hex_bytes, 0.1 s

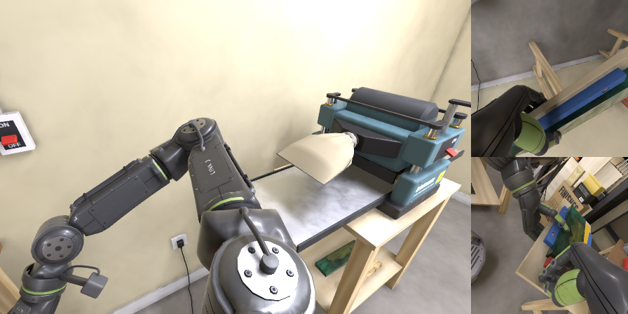R -325 504 159, -1 100 0, -43 0 -90, 0, tips 13 44 120, 25 47 125, 4 50 126, -10 41 60, -22 40 54. L -381 507 29, -90 -12 43, 12 -99 -4, 30, tips 16 -27 124, 22 -72 126, 4 -73 126, -13 -73 122, -27 -70 109. Base. Head -80 30. Camera 1435, 0 50 86, 100 0 0

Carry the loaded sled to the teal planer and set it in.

7F8801804800800800FFF8008008008008008008008008008008008008008008008017FB807800800800D748008008008008008008008008008008008008008008007B67A9819800800
